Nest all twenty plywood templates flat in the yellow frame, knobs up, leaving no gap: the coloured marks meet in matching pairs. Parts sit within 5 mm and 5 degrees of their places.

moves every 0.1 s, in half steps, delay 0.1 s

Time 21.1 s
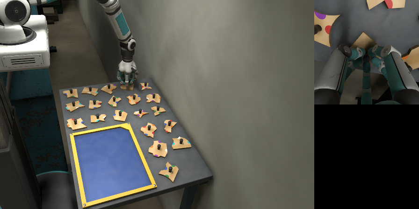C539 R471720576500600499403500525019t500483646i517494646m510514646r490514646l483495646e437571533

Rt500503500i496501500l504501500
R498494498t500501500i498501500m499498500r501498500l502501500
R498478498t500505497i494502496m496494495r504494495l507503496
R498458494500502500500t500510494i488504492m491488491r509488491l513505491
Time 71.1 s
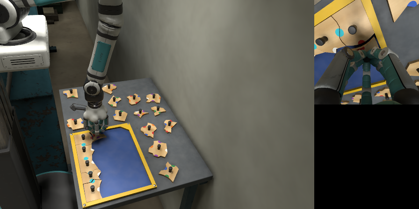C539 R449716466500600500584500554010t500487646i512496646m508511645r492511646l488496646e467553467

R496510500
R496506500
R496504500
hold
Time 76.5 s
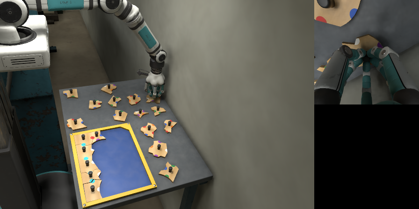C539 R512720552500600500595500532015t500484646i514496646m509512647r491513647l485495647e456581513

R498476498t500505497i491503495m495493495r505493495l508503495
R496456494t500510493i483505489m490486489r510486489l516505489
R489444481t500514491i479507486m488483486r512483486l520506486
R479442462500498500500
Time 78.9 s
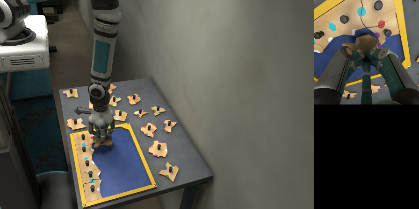C539 R457709452500600500584499554010t500487645i512496645m507510645r492510645l487496645e462544451

hold
hold
R498516500500502500500
R498532500500504500500
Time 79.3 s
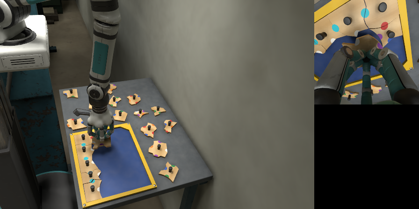C539 R457709451500600500584500555010t500487645i512496645m507510645r492510645l487496645e462545450

R498536500500504500500
R500530500i479506486m490485489r511484488
R496524500
R494518500
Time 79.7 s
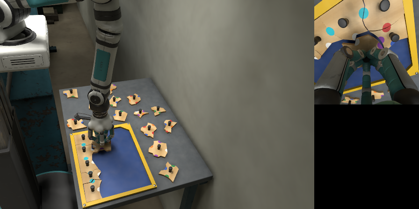C539 R457716451500600500585500553010t500487645i512496645m507510645r492510645l487496645e465552450

R494512502
R496506502
R496502500
hold
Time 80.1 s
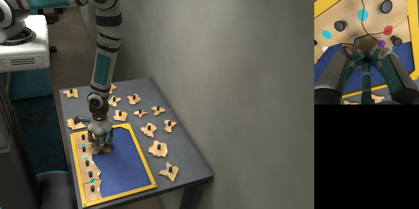C539 R456719452500600500585500553010t500487645i512496645m507510645r492510645l487496645e466556450

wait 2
R498500500t500507496i489503493m495492495r506492494l510503494
R498502500t500501500i499500500m500499500r500499500l501500500
Rt500499500i501500500m500501500r500501500l499500500
Rm500501500
Rt500499499i501500499m500500499r500500499l500500499
R498496500m501501499r499501499l499500499
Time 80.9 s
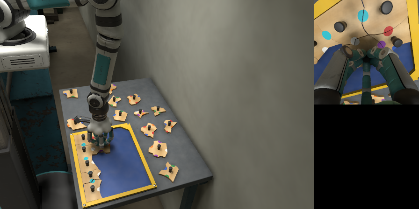C539 R456720452500600500585500553013t500485646i513496646m508511646r491512646l485495646e466556450

R498478500t500496500i504499500m503503500r497503500l496499500
R500460500500498500500t500496500m503503500r497503500
R514456501500486500500i504498500m503503500r498503500
R534464500500472500500t500498501i503499501m502503501r499502501l498499501
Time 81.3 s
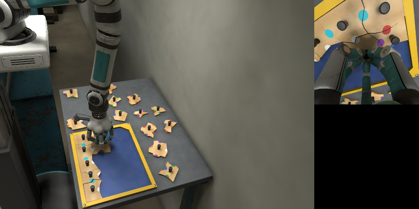C539 R456715452500600500585500553019t500482645i516495645m510514645r489514645l483495645e465551450

R556478502500456500500i503499501r499502501
R572488501500442500500t500499501m501502501l498499501
R586492502500432500500t500499501
R598496503500422500500
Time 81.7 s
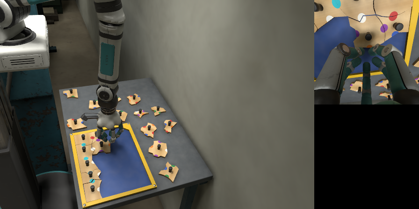C539 R468710452500600500564500577025t500479646i519494646m512516646r488516646l481494646e463546453

R604498504500416500500
R604498504500414500500
R604498504500414500500
R604498504500414500500r500501500
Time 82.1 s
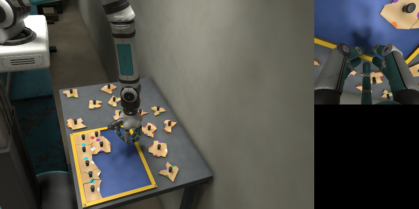C539 R490710453500600500508500600026t500479647i520494646m512517646r488517646l480493646e465548455

R604498504500416498500
R598500503500420498500
R580502504500434500500
R556504502500454500500
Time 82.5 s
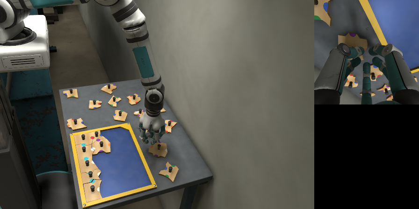C539 R513710454500600500447500585026t500479647i520494646m512517646r488517646l480493646e467556457

R530502500500474498500
hold
R500498500500498498500
hold
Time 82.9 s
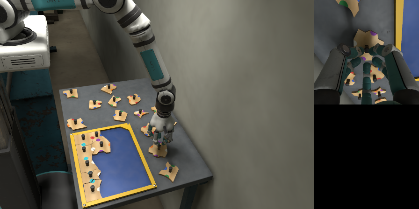C539 R521711454500600500429500571026t500479647i520494646m512517646r488517646l480493647e468561458

hold
R498508500
R498524500
R498534498
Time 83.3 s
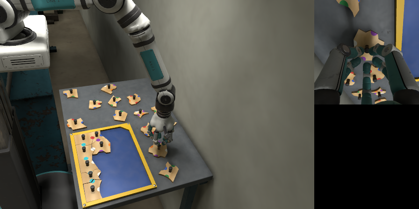C539 R521711454500600500429500571026t500479647i520494646m512517646r488517646l480493646e469561458

R498536498t500501500
R498528500t500504500i497501500m498497500r502497500l503501500
R498516500t500506500i496501500r502496500l505501500
R500506500t500506500i496501500m497496500r502496500l505502500
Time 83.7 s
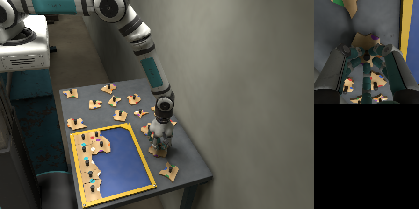C539 R521719454500600500429500571025t500480647i520494646m512517646r488517646l480493647e470568458

Rt500506500i495502500m497496500r503496500l505502500
Ri495502500m497496500r503496500l505502500
Rt500501500i497501500m498498500r502498500l502501500
R498484500t500506496i493502495m495493495r505493495l508502495
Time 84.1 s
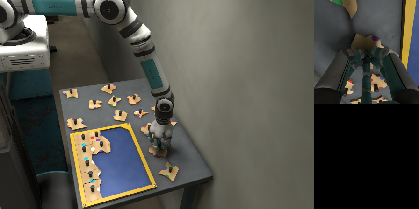C539 R521720454500600500429500571014t500487647i514495647m509513647r491513647l486496647e470569458

R498464500t500511493i487504491m491487490r509488490l514504490
R492448497500508500500r508489491l513504491
R480442493500520500500
R467452488500538500500t500512492i485505490m489486489r510487490l515505490
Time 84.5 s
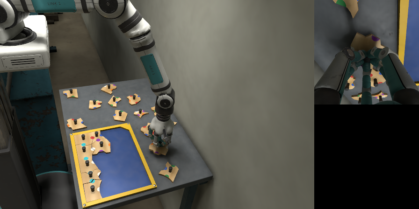C539 R521714454500600500431500572011t500488646i512496645m509511646r492511645l488496645e469563458

R451470482502556500500t500513492i484505489m489485488r511486489l516506489
R441488478502570500500m488485488
R437496477500576500500t500514492i483506489m488484487r512485488l517506489
R435498477500578502500t500514491l518506488
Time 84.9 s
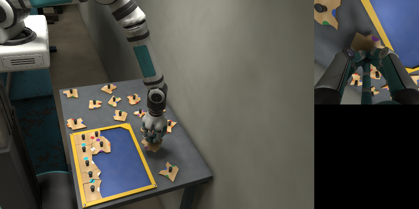C539 R511707450501600500464500593010t500488646i512496645m508511646r492511645l488496645e466553455

R433498477500578502500i483506488r512484487
R434498475500578500500
R436498475500578500500
R435498477500578502500
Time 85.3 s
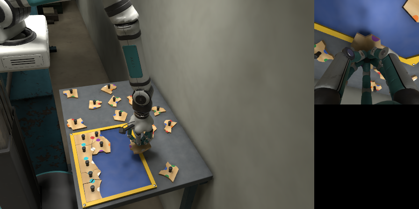C539 R497707445500600500522500598010t500488646i512496645m508511646r492511645l488496645e464548450

R433498477500578502500m487483486
R436498475500578500500
R436500475500580500500
R433500477500580500500
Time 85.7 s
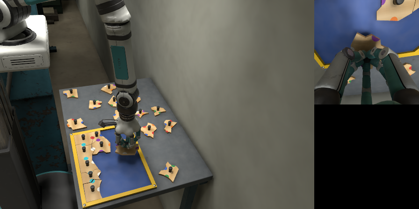C539 R484707440500600500573500568010t500488646i512496645m508511646r491511645l488496645e461545445

R433498477500578500500
R435498477500576500500
R439502478500572502500
R449506482500560500500
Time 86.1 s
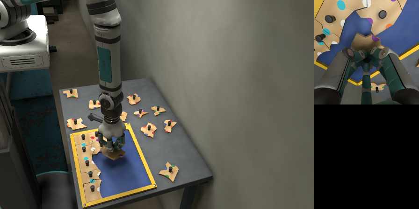C539 R470707435500600500599500515010t500488646i512496645m508511646r491511645l488496645e459543438

R463510487500542500500
R476508494500524500500
R488504499
hold
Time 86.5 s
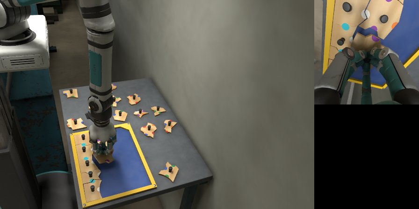C539 R462709432499600500598500481010t500488646i512496645m508511646r491511645l488496645e457544434

hold
R498500500i484505489r513485487l517506489
R498516500
R498532502500498498500
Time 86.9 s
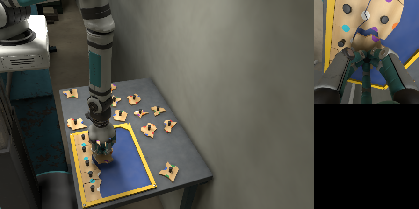C539 R462709432500600500598500481010t500488646i512496645m508511646r492511645l488496645e458545434

R498536502
R498530500
R496522500
R496516502
